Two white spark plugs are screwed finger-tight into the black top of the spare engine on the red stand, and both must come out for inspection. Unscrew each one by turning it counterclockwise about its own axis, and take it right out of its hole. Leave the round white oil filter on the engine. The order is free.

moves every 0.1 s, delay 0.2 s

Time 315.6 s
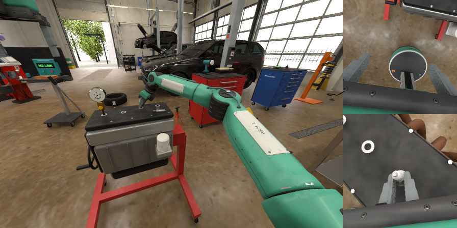C529 R450576418445582514525500597016e548544346 L400504338500600500594501533110e400485251

R503498499500489501500
R503498499500496500521
R504498499500502500500
R504497500500510500500 L502499499
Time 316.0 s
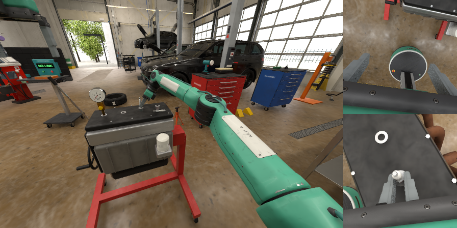C529 R450576418443582497495500600016e536548345 L400504338500600500594501533110e400485251

R504497499500520500500
R503496497500529500500e537483501
R503496496500538500500 L501499499
R502496496500543500500
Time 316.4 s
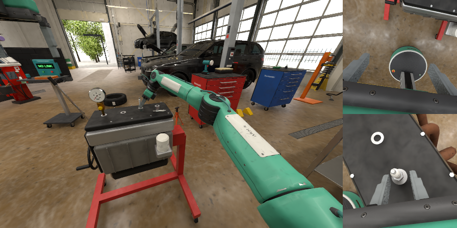C529 R450576419443582505509500600037e542547347 L400504338499600500594501533110e400485252

R500498496500546500500
R499499497500548500500e481465486 L500500499
R498499497500550500500
R498499498500553500500e447478481
